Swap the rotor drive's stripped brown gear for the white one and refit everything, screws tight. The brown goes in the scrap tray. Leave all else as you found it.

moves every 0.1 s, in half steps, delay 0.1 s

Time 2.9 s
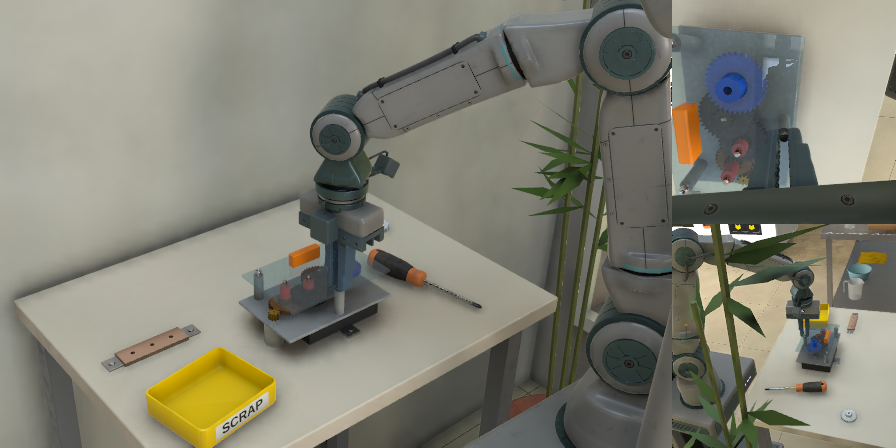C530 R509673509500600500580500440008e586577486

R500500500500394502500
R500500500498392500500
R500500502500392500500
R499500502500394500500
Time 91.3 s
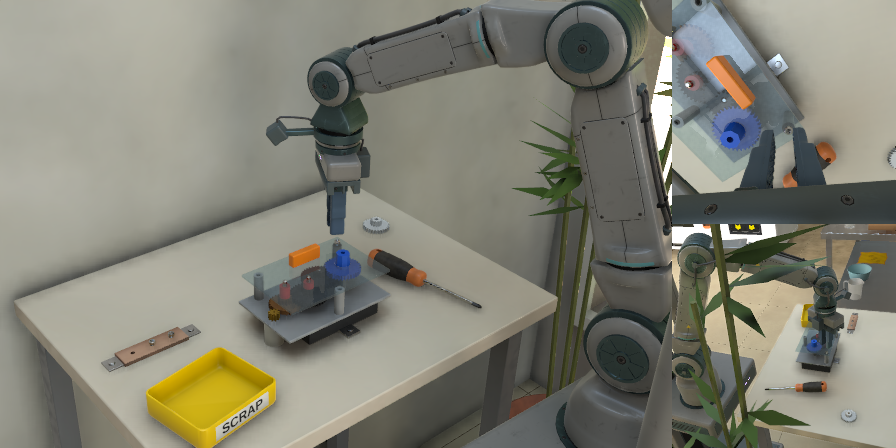C530 R508669538500600499485501599016e580579495

R502526501500512500500
R500512502500544500500
R500504500500580500500
R500500498500600500500
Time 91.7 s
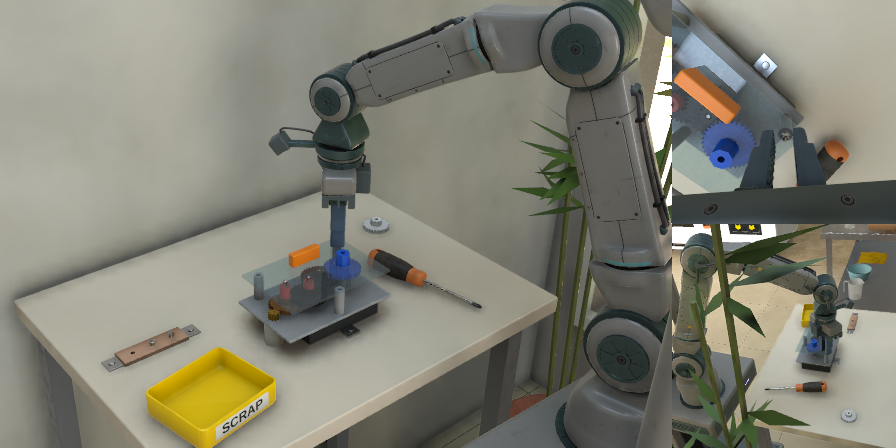C530 R508673539500600500510500599016e578580496

R500498500500604500500
R500500500500604498500
R500500500500602498500
R500500500500602500500
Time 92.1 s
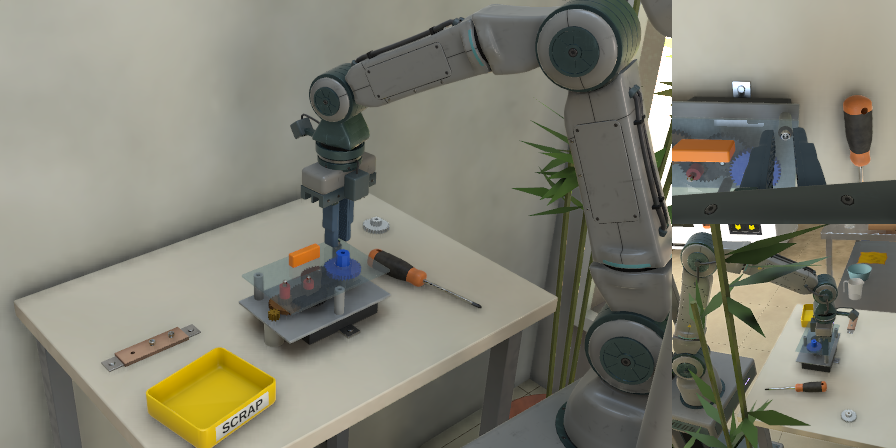C530 R508673538500600500576500565016e577580495

R500500500500604500500
R500498500500604500500
R500500500500604500500
R500500500500604500500
